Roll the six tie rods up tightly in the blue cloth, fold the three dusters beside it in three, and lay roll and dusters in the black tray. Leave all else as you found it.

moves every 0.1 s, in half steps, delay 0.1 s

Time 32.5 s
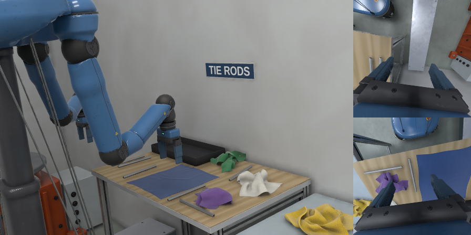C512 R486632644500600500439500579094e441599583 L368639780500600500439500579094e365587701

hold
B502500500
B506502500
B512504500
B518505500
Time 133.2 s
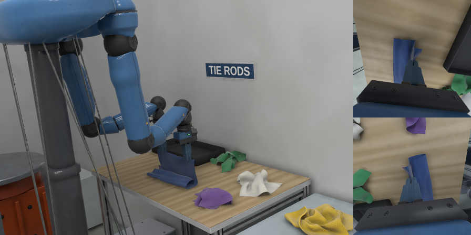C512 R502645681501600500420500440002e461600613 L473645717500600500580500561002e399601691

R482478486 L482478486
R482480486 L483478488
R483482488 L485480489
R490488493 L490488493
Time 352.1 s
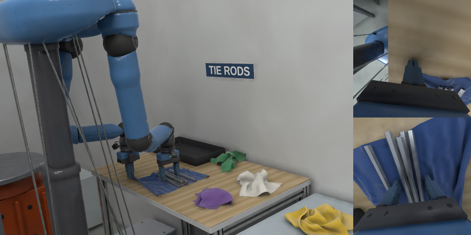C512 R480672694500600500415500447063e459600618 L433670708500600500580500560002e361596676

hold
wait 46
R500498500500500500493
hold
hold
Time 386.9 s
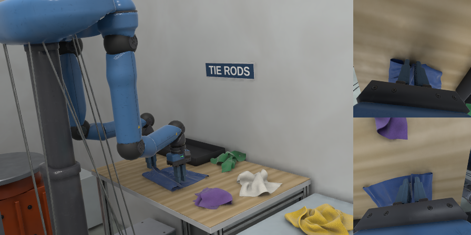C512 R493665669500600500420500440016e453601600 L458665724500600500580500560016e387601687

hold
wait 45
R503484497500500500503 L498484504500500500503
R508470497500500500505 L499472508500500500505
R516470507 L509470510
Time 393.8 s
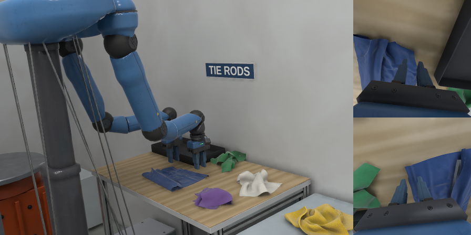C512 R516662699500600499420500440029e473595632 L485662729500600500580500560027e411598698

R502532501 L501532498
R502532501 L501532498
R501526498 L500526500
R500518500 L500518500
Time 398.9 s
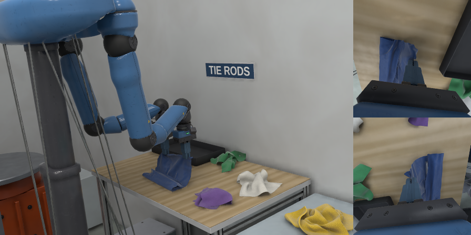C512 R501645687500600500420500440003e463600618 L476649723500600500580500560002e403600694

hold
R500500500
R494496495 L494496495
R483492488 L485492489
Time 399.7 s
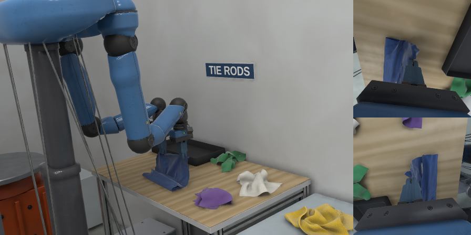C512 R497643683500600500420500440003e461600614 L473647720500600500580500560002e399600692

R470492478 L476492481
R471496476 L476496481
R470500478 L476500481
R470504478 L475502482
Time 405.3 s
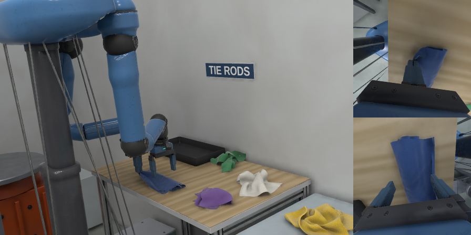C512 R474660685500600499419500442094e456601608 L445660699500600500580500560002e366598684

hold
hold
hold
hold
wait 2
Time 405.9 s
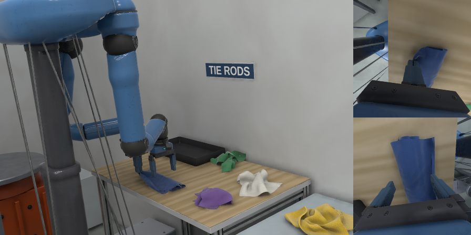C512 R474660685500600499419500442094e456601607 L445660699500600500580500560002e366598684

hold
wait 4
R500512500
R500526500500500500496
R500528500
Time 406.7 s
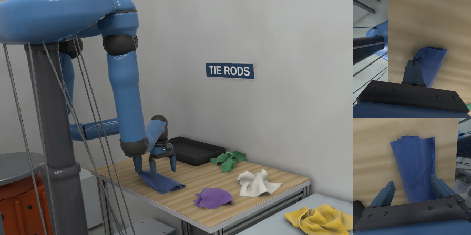C512 R474662685500600499419500442094e456601607 L445660699500600500580500560002e366598684

R500526500500498500500
R500522500
R500518500
R500516500
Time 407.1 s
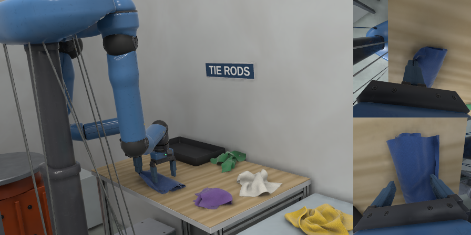C512 R474667685500600499419500441090e456601608 L445660699500600500580500560002e366598684

R500514500
R501508498
hold
R500500500
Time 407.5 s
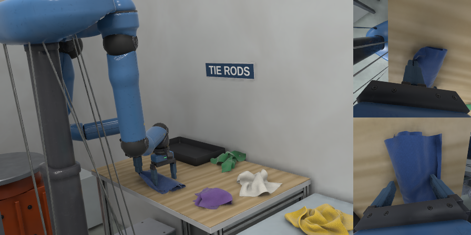C512 R475670685500600499419500441090e456601608 L445660699500600500580500560002e366598684

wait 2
R500502500
R500506500
R500510500
R500508500500500500496
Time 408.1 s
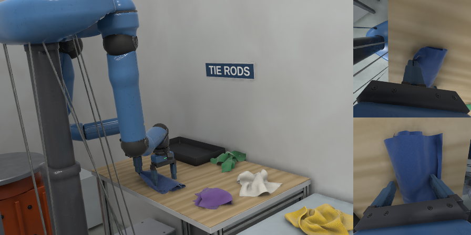C512 R475670685500600499419500441090e456601608 L445660699500600500580500560002e366598684

R498504499
R496502498502500501494
R497500497
R497498497500500500495
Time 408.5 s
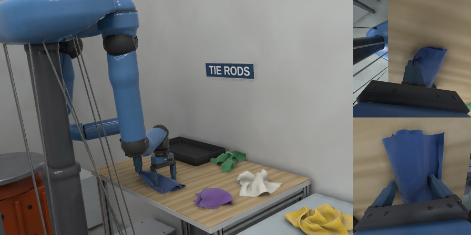C512 R474672685500600500419500441084e456601608 L445660699500600500580500560002e366598684

R495500496
R495500496500500500496
hold
R496500498500500500496
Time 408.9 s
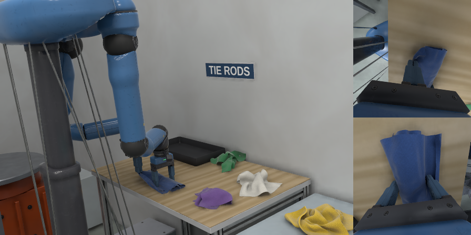C512 R474672684500600500419500441075e456601607 L445660699500600500580500560002e366598684

R495500496
R495500496500500500496
R495500496
R497500497500500500496
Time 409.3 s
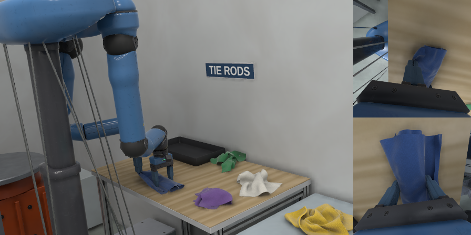C512 R473672683500600500419500441067e456601606 L445660699500600500580500560002e366598684

R497500497
R496498498500500500496
R496498498
R496500498500500500494
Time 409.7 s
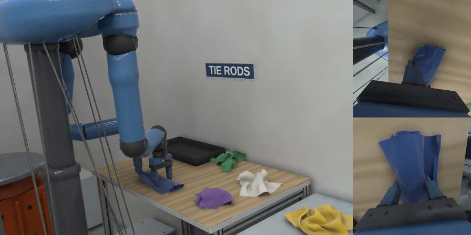C512 R472672683500600500419500441062e456601605 L445660699500600500580500560002e366598684

R495500496
R495498496500500500494
hold
R496500498
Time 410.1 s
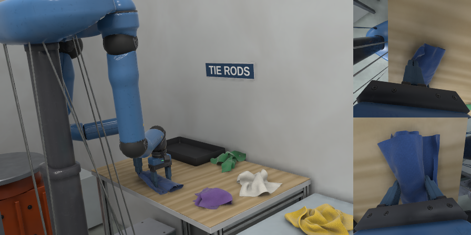C512 R471672682500600500419500441062e456601605 L445660699500600500580500560002e366598684

R495500498
R495498496
R497498497
R497500497
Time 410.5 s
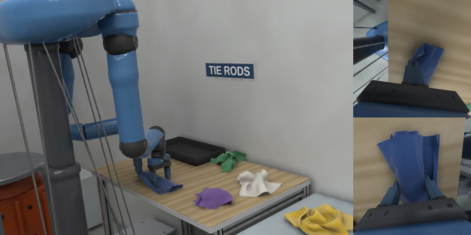C512 R471672682500600500419500441062e455601604 L445660699500600500580500560002e366598684

R495500496
R495498496
hold
R496500498
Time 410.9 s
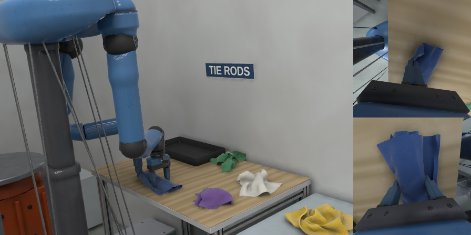C512 R470672681500600500419500441061e455601603 L445660699500600500580500560002e366598684

hold
hold
hold
hold
hold
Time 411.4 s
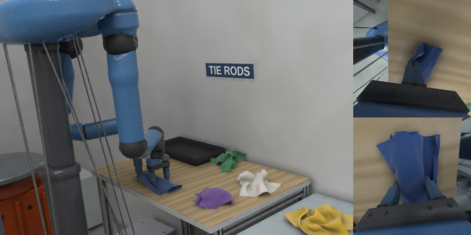C512 R470672681500600500419500441061e455601603 L445660699500600500580500560002e366598684

hold
hold
hold
hold
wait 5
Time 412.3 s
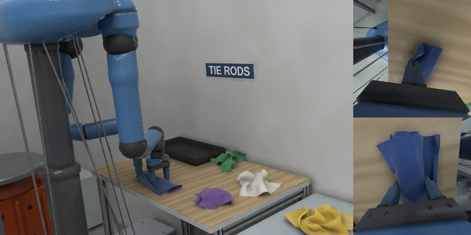C512 R470672681500600500419500441061e455601603 L445660699500600500580500560002e366598684

hold
hold
hold
hold
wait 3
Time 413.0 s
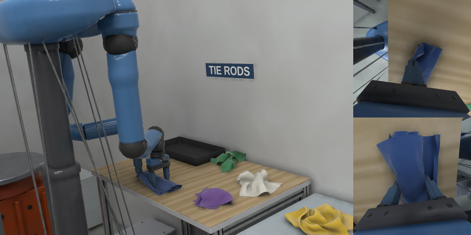C512 R470672681501600500419501441061e455601603 L445660699500600500580500560002e366598684

R501502498497500503494
R502500501500500500494 L502500501501500498500
hold
hold
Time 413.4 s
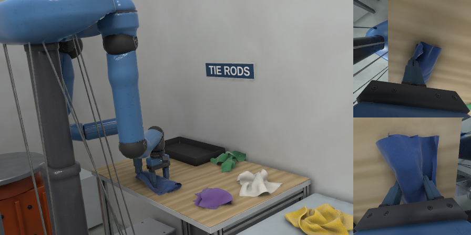C512 R470672681500600500419500441052e455601603 L445660699500600500580500560002e366598684

R498500499500500500494
hold
R500500500500500500495
R500494500
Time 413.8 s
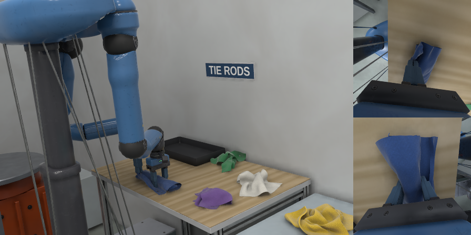C512 R469672681501600500419500441041e455601603 L445660699500600500580500560002e366598684

R500490500500500500508
R500490500
R500490500
hold
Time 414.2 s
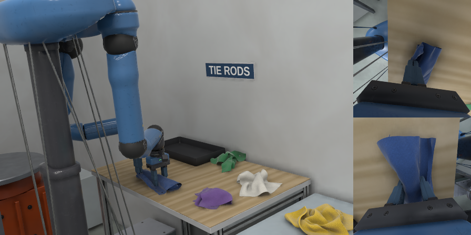C512 R469670681501600500419501441044e455601603 L445660699500600500580500560002e366598684

hold
hold
hold
hold
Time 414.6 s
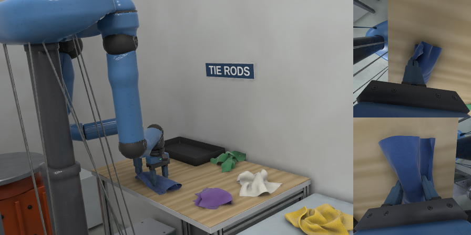C512 R469670681501600500419500441049e455601603 L445660699500600500580500560002e366598684

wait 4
R498498499500500500497
hold
R499500497
hold
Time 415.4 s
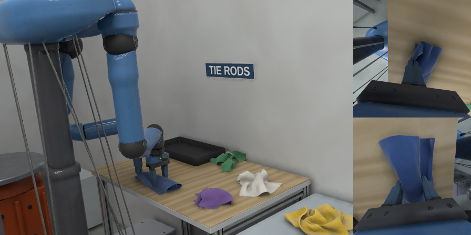C512 R469669681501600500419500441049e455601603 L445660699500600500580500560002e366598684

hold
R500500500500500500497
hold
hold
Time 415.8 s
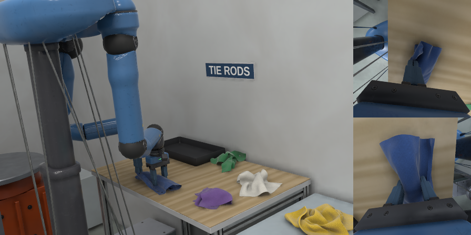C512 R469669681501600500419501441043e455601602 L445660699500600500580500560002e366598684

hold
hold
R500502500
R500506500
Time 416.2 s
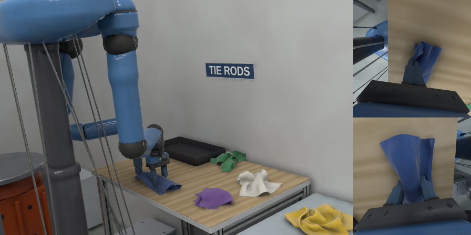C512 R469670681501600500419501441044e455601602 L445660699500600500580500560002e366598684

R500508500
R498508499
R499508497
R499508497
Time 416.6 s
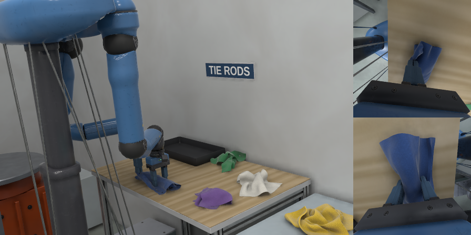C512 R469671681501600500419501441044e455601603 L445660699500600500580500560002e366598684

hold
R500502500
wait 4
R498502499499500502496
hold
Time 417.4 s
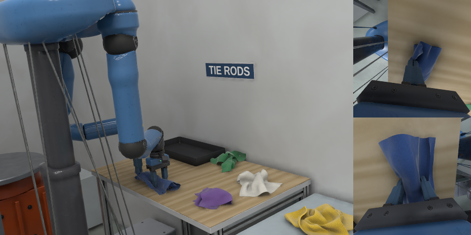C512 R469671681501600500419501441044e455601603 L445660699500600500580500560002e366598684

hold
hold
hold
R499502497
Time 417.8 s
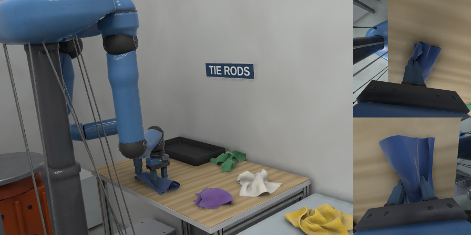C512 R469671681500600500419500441040e455601603 L445660699500600500580500560002e366598684

R499502497500500500495
R498500499
hold
hold
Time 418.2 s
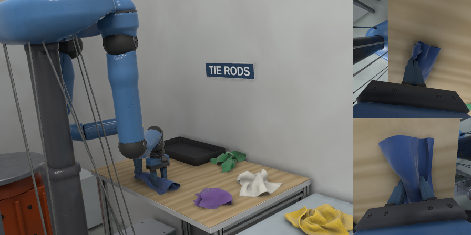C512 R469672680500600500419500441039e455601602 L445660699500600500580500560002e366598684

R498502499498500499495
hold
hold
R499502497
hold
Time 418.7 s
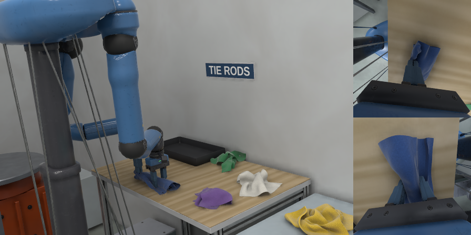C512 R469672680501600500419500441038e455601603 L445660699500600500580500560002e366598684

hold
R498502499500500500505
hold
hold
hold
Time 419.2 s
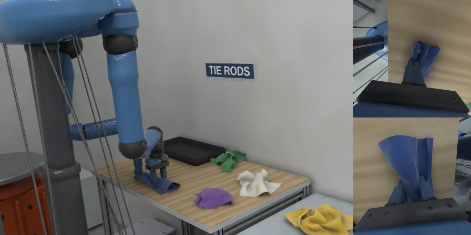C512 R469672680501600500419501441038e455601602 L445660699500600500580500560002e366598684

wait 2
L497492497
L495486496
L494484495
L494486493
